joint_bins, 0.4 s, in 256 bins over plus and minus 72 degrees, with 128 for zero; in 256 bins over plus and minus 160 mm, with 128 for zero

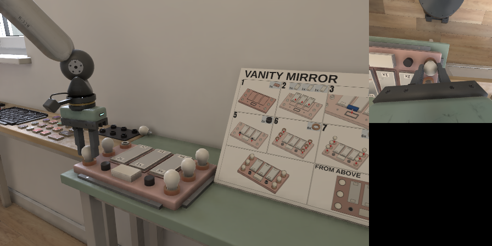R joints -88 36 -49 124 45 40 127, 321 303 777, 0 0 -100, -87 49 0, 34. Torso joints 419. Base. Camera 489 -390 1061, 12 95 -30, 99 -13 -1

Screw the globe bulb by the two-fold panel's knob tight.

127 129 126 128 130 129 137 61 128 128 128 128
